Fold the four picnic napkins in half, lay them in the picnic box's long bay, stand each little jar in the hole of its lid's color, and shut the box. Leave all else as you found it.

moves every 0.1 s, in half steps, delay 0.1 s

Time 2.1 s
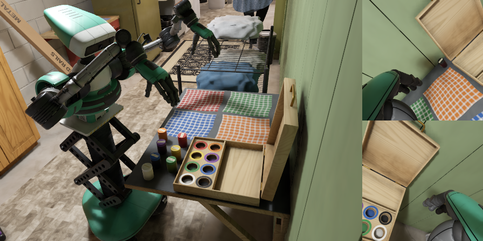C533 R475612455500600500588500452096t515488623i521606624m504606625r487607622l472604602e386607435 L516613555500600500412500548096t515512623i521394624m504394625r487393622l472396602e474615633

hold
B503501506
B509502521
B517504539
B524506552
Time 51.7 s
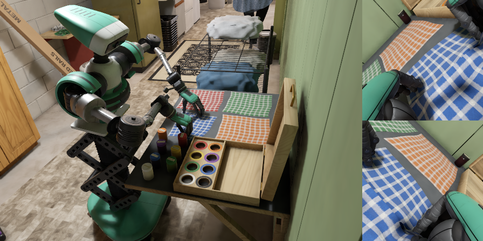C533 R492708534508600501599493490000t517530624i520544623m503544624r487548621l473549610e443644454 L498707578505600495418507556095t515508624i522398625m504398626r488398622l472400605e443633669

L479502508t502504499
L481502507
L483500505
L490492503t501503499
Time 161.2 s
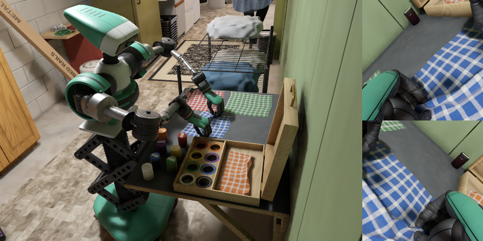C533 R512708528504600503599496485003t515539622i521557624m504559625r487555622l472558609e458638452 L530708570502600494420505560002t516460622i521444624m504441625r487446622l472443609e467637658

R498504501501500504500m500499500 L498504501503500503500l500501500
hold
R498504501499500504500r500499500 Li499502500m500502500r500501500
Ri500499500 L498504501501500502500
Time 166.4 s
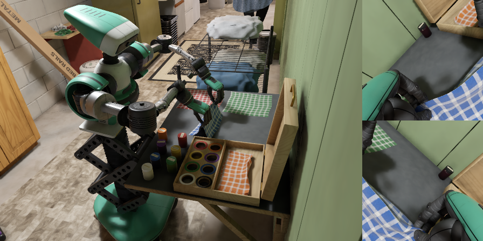C533 R513686527506600503599495485000t516541623i521556625m504556625r487551622l472554609e457628449 L530686571503600494419506558000t516459623i522444625m504445625r487449622l472448609e463632660

R503458495499500496500 L500458500497498497500
R503458495498498494500 L500460500497498497500
R504460491498498494500 L501460496497498497500
R506460484498498494500 L502460487496496495500
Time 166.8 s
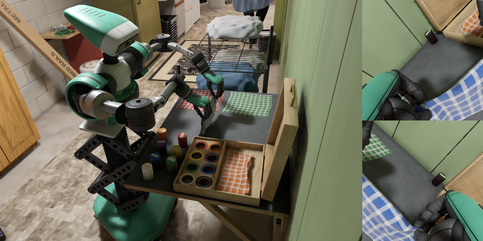C533 R513678526509600502599491486000t516541623i521556625m504556625r487551622l472554609e456624447 L531677571505599491418509556000t516459623i522444625m504445625r487449622l472448609e462631661

R505462476500498494500 L502460479498494494500
R505464467500496492500 L502464470496494493500
R507466458499496490500 L500466463496494493500
R506468457499496490500 L500466458496492493500e528494483
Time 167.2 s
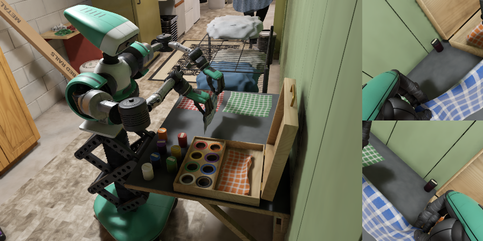C533 R515670520515599502598486488000t516541623i521556625m504556625r487551622l472554609e452620443 L531670566510599489416515553000t516459623i522444625m504445625r487449622l472448609e464630660

R506470455500496492500 L500470456496494493500
R503474451498498494500 L497476453496494493500
R499482446498498494500 L495484447496496495500
R495490441 L493490442499498496500
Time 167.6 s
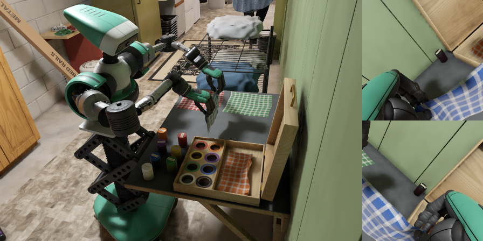C533 R516664510520598501598480490000t516541623i521556625m504556625r487551622l472554609e444619435 L531664556516598487415520548000t516459623i522444625m504445625r487449622l472448609e471630655

R492496438501500498500 L492496438499498496500
R490500436501502498500 L490498436e546500457
R490500436499502496500e445506468 L490500436
R492500436e444500472 L490500436499500498500
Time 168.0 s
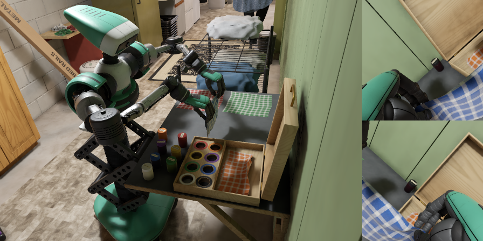C533 R515663497523597502597478490000t516541623i521556625m504556625r487551622l472554609e433620427 L530663543518597486415522547000t516459623i522444625m504445625r487449622l472448609e481631647

R492496438 L490498436499498496500
R490500436499502498500 L488500437499498496500
R490500436 L489500434
R492500436499500498500 L490500436499500498500
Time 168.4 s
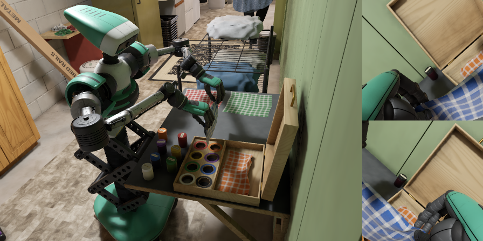C533 R513663483524597501596476489000t516541623i521556625m504556625r487551622l472554609e421621421 L528663530520597486415524546000t516459623i522444625m504445625r487449622l472448609e490631635

R492500436499500498500 L490500436497500497500
R492500436501502496500 L490500436
R490498436 L490500436499498496500e524496433
R490498436499502498500 L490500436e521494436
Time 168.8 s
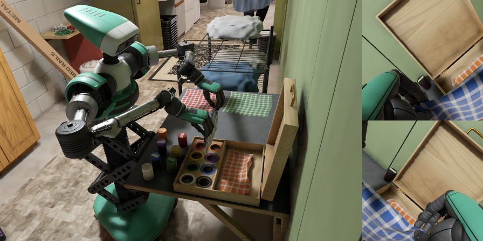C533 R511663469526596501596474489000t516541623i521556625m504556625r487551622l472554609e409624418 L526663516521597485415526546000t516459623i522444625m504445625r487449622l472448609e496633623

R492500436499502498500 L489498434e516498435
R492500436 L490498436498500499500e513500436
R492500438499500496500 L488500439497500497500e509500439
R492504444 L490504445
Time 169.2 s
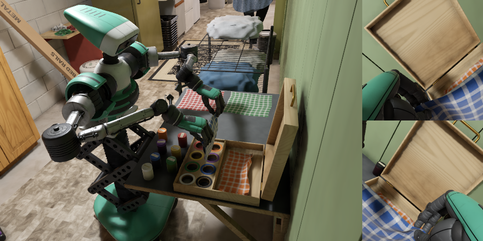C533 R509663456527596500596473488000t516541623i521556625m504556625r487551622l472554609e399626417 L524663502523596484415527545000t516459623i522444625m504445625r487449622l472448609e500632609

R495510454 L494510452499498496500
R498520465500502500500 L499520467
R502526479499502498500 L502528479
R505532490 L505534490
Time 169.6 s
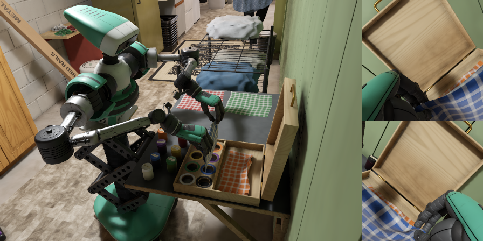C533 R509666446529596500595471488000t516541623i521556625m504556625r487551622l472554609e393627417 L523666493524596484415529544000t516459623i522444625m504445625r487449622l472448609e501633598

R507538496 L507538496
R510536497 L510536499
R514532498 L514532498e500508500
R517526495 L517528495
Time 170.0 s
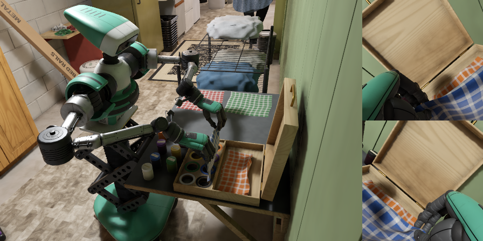C533 R511674445529596500595471488000t516541623i521556625m504556625r487551622l472554609e394628417 L525674492524596484415529544000t516459623i522444625m504445625r487449622l472448609e500637597

R519524494 L521524494
R521522494 L521522494
R523520493 L521520494
R523520493 L523518493
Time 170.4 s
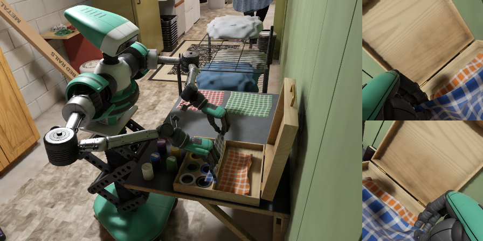C533 R515679444529596500595471488000t516541623i521556625m504556625r487551622l472554609e398629417 L529679491524596484415529544000t516459623i522444625m504445625r487449622l472448609e500639596

R523520493e525494501 L523518493
R523518493e523498502 L524518495
R522516491500500500500e526500503 L524518495
R521518494 L524518495
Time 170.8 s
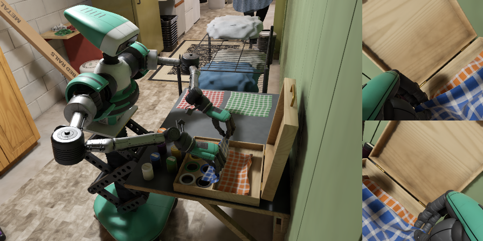C533 R520683443529596500595471488000t516541623i521556625m504556625r487551622l472554609e403629417 L534683489524596484415529544000t516459623i522444625m504445625r487449622l472448609e500640595

R523516493 L521518494
R523518493 L521518494
R523518493 L521518494
R521518494 L521518494500500500500
